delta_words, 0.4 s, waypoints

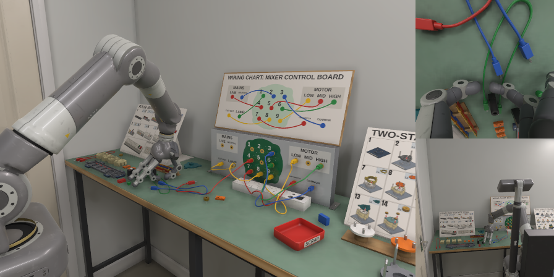R -192 412 1071, -14 99 8, -84 -8 -53, 16, tips 0 -20 157, 30 125 157, 0 18 160, -30 124 158. Base. Camera 416, 0 22 98, 100 1 0

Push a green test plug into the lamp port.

R down 2 near 1 tipaway 0 close 11t500505500i500500500m500493500r500501499 B500500500
